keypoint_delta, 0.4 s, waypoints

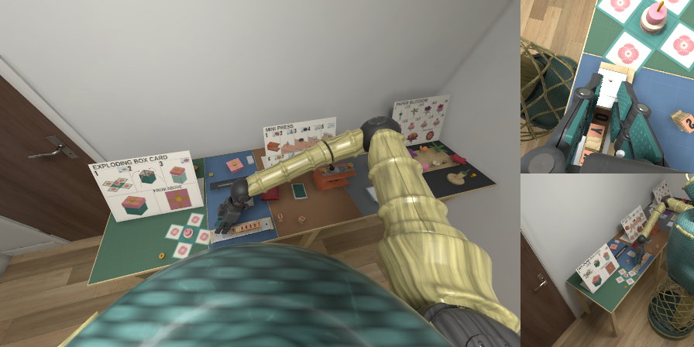R -167 731 286, -44 86 -26, -22 17 96, 21. Base. Camera 822, 0 78 62, 100 0 0

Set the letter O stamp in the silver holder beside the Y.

R498520500496499503497497493 B500500500
